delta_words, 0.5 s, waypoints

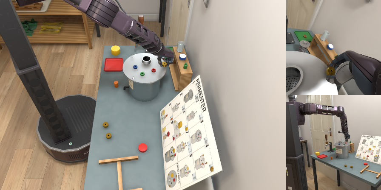R 112 779 865, -1 100 0, 90 1 43, 21, tips 12 22 104, 20 55 105, 5 55 105, -8 34 55, -18 33 50. Base. Camera 1722, 1 76 65, 100 -1 0

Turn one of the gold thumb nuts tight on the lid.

R right 0 cw 43 close 17t503518495i499490497m500492497r500500496l501500496
